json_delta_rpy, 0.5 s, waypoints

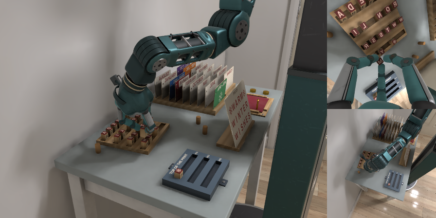R 246 315 83, 10 -40 -91, -74 -64 20, 15, tips 0 -17 151, 12 7 151, -15 9 151. Base. Camera -238 854 472, 55 -72 -43, -80 -60 -1

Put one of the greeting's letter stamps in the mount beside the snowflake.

{"arm": {"position": {"x": -138.8, "y": 36.8, "z": -3.0}, "rotation": {"roll": -1.1, "pitch": 0.2, "yaw": -3.4}, "grip": 0.08, "thumb": {"thumb_x": 0.0, "thumb_y": 1.6, "thumb_z": -0.7}, "index": {"index_x": 0.1, "index_y": -0.4, "index_z": 0.0}, "middle": {"middle_x": 2.0, "middle_y": -2.0, "middle_z": -1.0}}, "base": {"forward": 0.1, "left": 0.0, "turn_left": 0.0}}
